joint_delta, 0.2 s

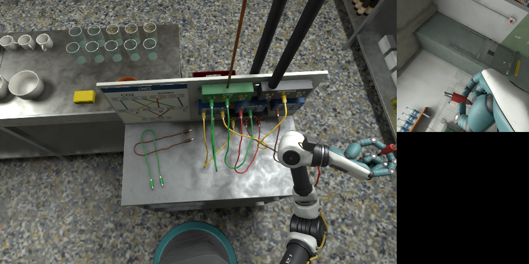R joints 30 48 101 -73 -107 139, 301 -575 1440, 20 -94 28, -98 -18 7, 3, tips 18 34 106, 18 58 107, 6 45 62, -10 44 56, -22 42 51. Torso joints 444. Base. Camera 240 -90 2003, 35 -8 -93, -23 -97 -1

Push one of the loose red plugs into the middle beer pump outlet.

R500500500500500500497t501510495i502489493m500500500r500500499l500500500 B500500500
